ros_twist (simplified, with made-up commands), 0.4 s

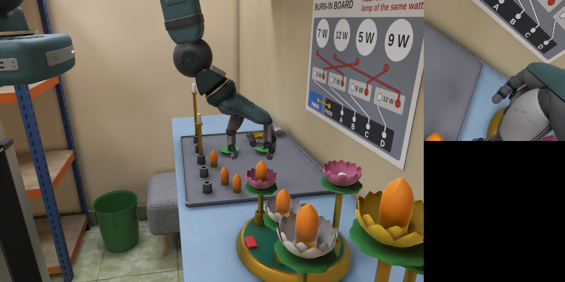R 540 -116 916, 1 0 -100, 96 -26 1, 39, tips 15 10 124, 15 84 126, 6 44 74. Base. Camera 371 -736 1193, 12 92 -36, 99 -15 -3

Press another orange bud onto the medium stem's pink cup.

twist: {linear: {x: -0.055, y: 0.069, z: -0.091}, angular: {x: -0.02, y: 0.01, z: 0.11}}
gripper: {position: 0.039}
thumb: {thumb_x: 0.000, thumb_y: 0.000, thumb_z: 0.000}
index: {index_x: 0.000, index_y: 0.000, index_z: 0.000}
middle: {middle_x: 0.000, middle_y: 0.000, middle_z: 0.000}
cmd_vel: {linear: {x: 0.000, y: 0.000}, angular: {z: 0.000}}
